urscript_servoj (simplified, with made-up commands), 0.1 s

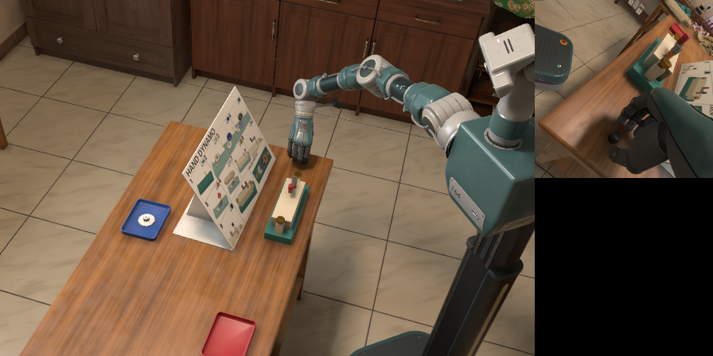R joints -16 75 -34 36 156 -75 -141, 176 -636 27, 0 -1 -100, 49 87 -1, 31, tips 15 22 125, 22 69 125, 3 68 125, -13 65 122, -28 65 109. Torso joints 805. Base. Camera 969 752 1481, -31 -64 -70, -92 38 6
servoj([-0.2794, 1.3025, -0.5915, 0.6209, 2.7249, -1.3132, -2.4550])
rq_move(172)
set_thumb([0.015, 0.022, 0.125])
set_index([0.022, 0.069, 0.125])
set_middle([0.003, 0.068, 0.125])
set_ring([-0.013, 0.065, 0.122])
set_little([-0.028, 0.065, 0.109])
set_torso([0.805])
set_base([0.000, 0.000, 0.0000])

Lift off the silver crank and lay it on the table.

servoj([-0.5918, 1.4006, -0.3472, 0.8234, 2.7954, -1.2237, -2.4166])
rq_move(163)
set_index([0.021, 0.072, 0.125])
set_middle([0.003, 0.071, 0.125])
set_ring([-0.012, 0.071, 0.122])
set_little([-0.028, 0.073, 0.109])
set_base([0.000, 0.000, 0.0003])
